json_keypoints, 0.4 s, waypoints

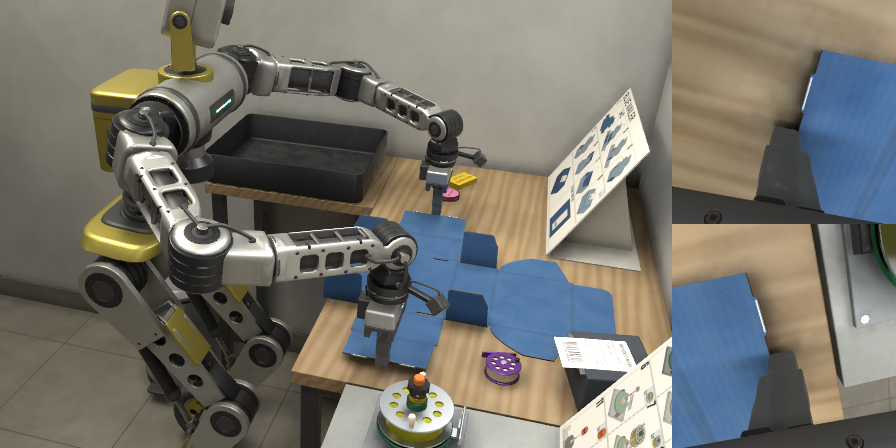R 494 -294 27, 0 -5 -100, -4 -100 5, 0. L 515 270 28, 0 4 -100, -3 -100 -4, 0. Base. Camera 625 -1218 775, -20 86 -47, 97 24 3
{"right": {"points": [495.0, -288.4, 147.4, 494.8, -284.0, 27.0, 494.1, -304.0, 28.0]}, "left": {"points": [514.7, 265.1, 147.7, 514.4, 260.4, 27.4, 515.0, 280.4, 28.3]}, "base": [0.0, 0.0, 0.000]}

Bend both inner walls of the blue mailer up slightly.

{"right": {"points": [495.2, -278.1, 185.2, 495.5, -263.0, 65.7, 494.8, -283.6, 64.9]}, "left": {"points": [513.7, 254.3, 184.9, 513.3, 239.7, 65.4, 514.1, 259.7, 64.6]}}
